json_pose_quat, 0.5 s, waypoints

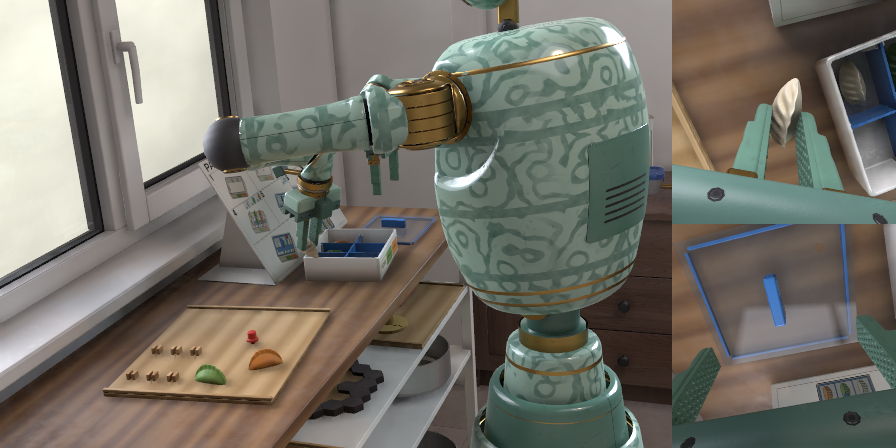R 588 -166 124, 0 0 -100, -43 90 0, 110. L 452 197 111, 29 0 -96, -1 -100 0, 20. Base. Camera -992 1359 740, 72 -62 -31, -67 -74 -9
{"right": {"position": [0.588, -0.166, 0.124], "rotation": [0.001, -0.219, 0.976, -0.002], "gripper": 0.110}, "left": {"position": [0.452, 0.197, 0.111], "rotation": [0.001, 0.989, -0.003, 0.149], "gripper": 0.020}, "base": [0.000, 0.000, 0.000]}

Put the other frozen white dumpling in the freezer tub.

{"left": {"position": [0.430, 0.078, 0.099], "rotation": [0.004, 0.963, 0.269, 0.010], "gripper": 0.018}}
